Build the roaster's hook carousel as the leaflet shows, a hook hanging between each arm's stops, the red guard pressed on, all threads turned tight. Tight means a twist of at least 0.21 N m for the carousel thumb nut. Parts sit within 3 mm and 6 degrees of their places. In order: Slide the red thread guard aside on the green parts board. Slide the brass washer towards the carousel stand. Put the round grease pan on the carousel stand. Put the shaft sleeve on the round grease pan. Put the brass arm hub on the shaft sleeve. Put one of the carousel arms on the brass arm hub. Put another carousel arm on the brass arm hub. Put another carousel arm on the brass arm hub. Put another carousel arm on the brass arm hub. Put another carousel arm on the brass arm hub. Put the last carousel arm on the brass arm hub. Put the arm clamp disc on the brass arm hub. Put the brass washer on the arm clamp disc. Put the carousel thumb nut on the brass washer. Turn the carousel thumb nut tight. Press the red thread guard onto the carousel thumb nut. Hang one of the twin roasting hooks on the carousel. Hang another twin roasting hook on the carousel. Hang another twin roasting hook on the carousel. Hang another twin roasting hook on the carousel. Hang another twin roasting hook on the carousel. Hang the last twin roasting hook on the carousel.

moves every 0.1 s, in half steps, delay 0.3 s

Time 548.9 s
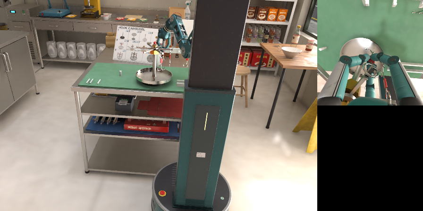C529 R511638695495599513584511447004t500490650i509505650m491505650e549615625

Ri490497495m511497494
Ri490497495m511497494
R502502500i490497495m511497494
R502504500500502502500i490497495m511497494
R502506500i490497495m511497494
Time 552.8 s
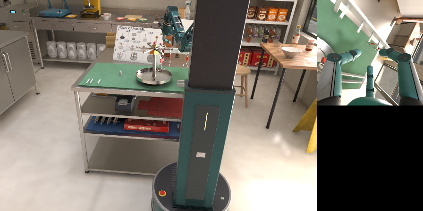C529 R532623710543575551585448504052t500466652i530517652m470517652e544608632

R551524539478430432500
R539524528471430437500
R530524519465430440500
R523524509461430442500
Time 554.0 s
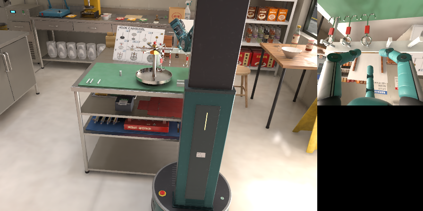C529 R555638726517572567416475548052t500466652i530517652m470517652e550608634

R500528498484478484500
R500522498493490493500
hold
R500502498
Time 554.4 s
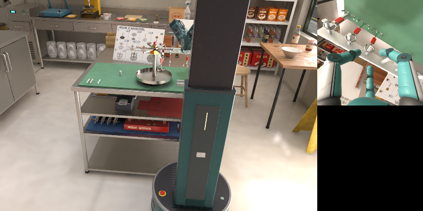C529 R557642724516585549401512511052t500466652i530517652m470517652e549606636

hold
R500502500
R502514500
R502526500
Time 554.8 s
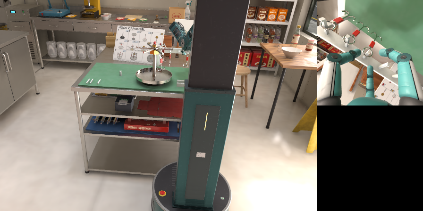C529 R557645724517586547401516507052t500466652i530517652m470517652e549607635

R502532500
R500532500t500502500i498499500m501499500
R500532502t500503499i496498499m504498499
R501534506t500501500i499499500m501499500
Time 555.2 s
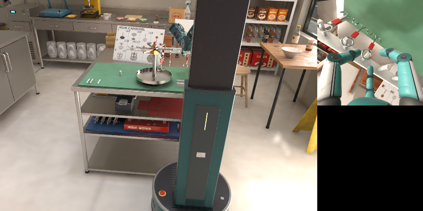C529 R557648724517586547401516507052t500466652i530517652m471517652e549607635

R505532509t500504500i496498500m504498500
R509530509t500506501i495497501m505497501
R511526511t500507500i494497500m506497500
R512520513t500503499i495497499m505497499
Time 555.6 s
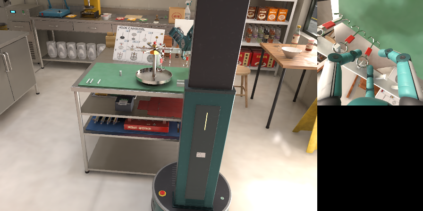C529 R557654724517586547401516507047t500468652i527516652m472516652e549607635

R511510511t500502500i499499500m502499500
R509504507t500504500i496498500m504498500
Rt500508500
Rt500504500i496498500m504498500
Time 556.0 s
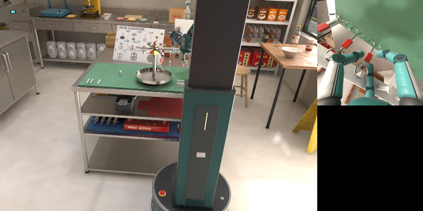C529 R559661727517586547401516507034t500474652i522513652m478513652e550604638

Rt500504500i496498500m504498500
R502500500t500504500i496498500m504498500
Ri496498500m504498500
Rt500501500i498499500m502499500
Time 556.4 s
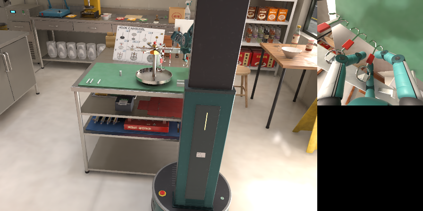C529 R560662728517586547401516507025t500480652i518511652m482511652e550603639

Rt500504498i494496497m506496497
Rt500500501i499500500m501500500
Rt500503499i495497498m505497498
Rt500506497i492495495m508495495
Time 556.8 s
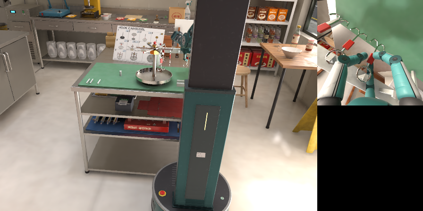C529 R561662728517586547401516507016t500484652i514508652m486508652e551603639

Rt500508496i490494495m510494495
Rt500508496i490494494m510494494
R500498500t500507497
R500488500
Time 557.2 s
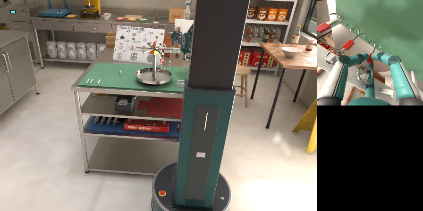C529 R561662728517586547401516507009t500486651i511506651m489506651e551603639

R500478498m511494494
R498480486494502501500t500505498i491495495
R499488472484502500500
R498490462478500500500
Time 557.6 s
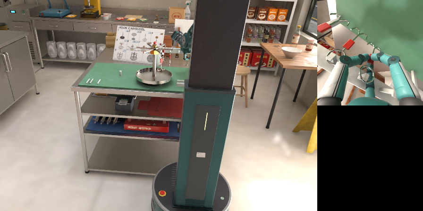C529 R561661728517586547401516507005t500490650i509505650m490506650e551603639

R497486458474500503500
R498484462474500503500
R498482468478500500500
R498488480486500500500m510495494
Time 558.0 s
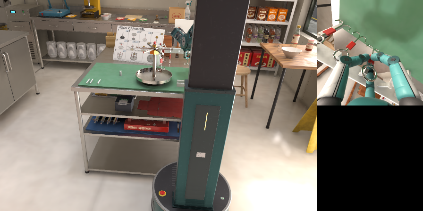C529 R560658724517590540401516506004t500490650i509505650m491505650e551605638

Ri491496495
Ri491496495m510495494
Ri491496495m510495494
R498496500i491496495m510495494
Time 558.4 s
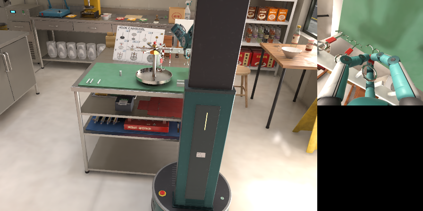C529 R560655715516596525401515504004t500490650i509505650m491505650e551604638

R477480497498494498500i490496495m510495494
R451460492497488494500i490496495m510495494
R424438487497484490500i490496495m510495494
R407424482497482490500i490496495m510495494
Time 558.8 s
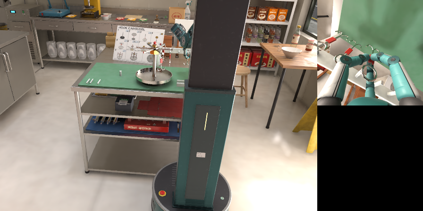C529 R559654715516596523401516503004t500490650i509505650m491505650e550604639

R401418479499478492500i490496495m510495494
R401418477501478494500i490496495m510495494
R403418475504478496500i490496495m510495494
R402418473506476495500i490496495m511496495
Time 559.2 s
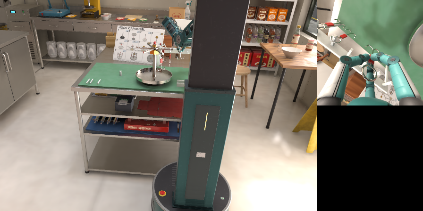C529 R542640712519595524403522490004t500490650i509505650m491505650e542602638

R400422471508476497500i490497494m511496494
R400426467508474501500i490497495m511496494
R397430461508472503500i490497495m511496494
R397436457509472505500i490497495m511496494
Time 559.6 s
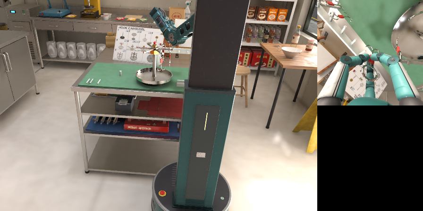C529 R520622707518594530407526474004t500490650i509505650m491505650e530598635

R394452454503470508500i490497495m511496494
R391472448497466508500i490497495m511496494
R391504444491462507500i490497495m511496494
R395530444487458506500i490497495m511496494
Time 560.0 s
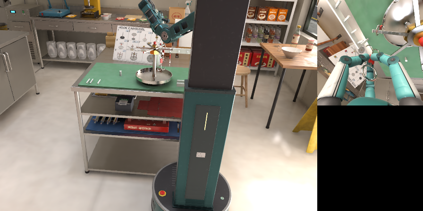C529 R500608700510592538413526459004t500490650i509505650m491505650e518594629

R401552445484454502500i490497495m511496494
R407568446482450502500i490497495m511496494
R424584452480448498500i490497495m511496494
R443596462481448494500i490497495m511496494
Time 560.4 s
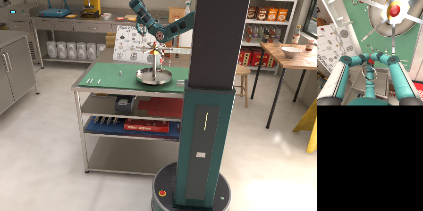C529 R476608688495594534427519435004t500490650i509505650m491505650e510592622

R469594479487452491500i490497495m511496494
R494580497491456491500i490497495m511496494
R518548502495472494500t500504498i490498495m511496494
R534516500500490498500i489498495m511496494
